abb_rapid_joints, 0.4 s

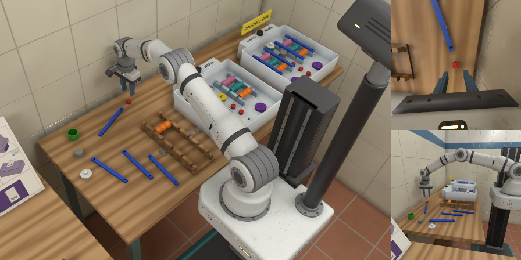R joints 96 70 49 0 61 74, -19 -726 72, 0 1 -100, 17 -99 -1, 37. Torso joints 553. Base. Camera 682 335 1255, -49 -45 -75, -73 68 7
MoveAbsJ [96.2,70.1,49.0,0.0,61.2,74.2], vmax, fine, tool0;
g_MoveTo 36.7;
Set_torso [552.6];
Set_base [0.0,0.0,0.0];

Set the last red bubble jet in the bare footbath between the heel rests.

MoveAbsJ [96.2,72.3,48.7,0.0,59.2,74.2], vmax, fine, tool0;
